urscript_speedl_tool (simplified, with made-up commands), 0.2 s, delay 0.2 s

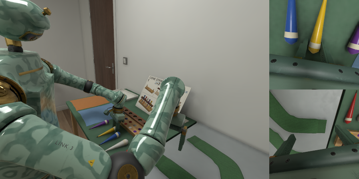R 124 348 416, -2 100 0, -84 -2 55, 110. L -115 506 700, -15 98 -10, -55 0 84, 34. Base. Camera 520, 1 32 95, 100 -2 0

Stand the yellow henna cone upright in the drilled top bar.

right: speedl(in_tool([0.000, 0.000, 0.000, 0.00, 0.00, 0.00]), a=5)
right: rq_move(0)
left: speedl(in_tool([0.006, -0.001, -0.034, -0.01, -0.02, 0.00]), a=5)
left: rq_move(190)
set_base([0.000, 0.000, 0.00])
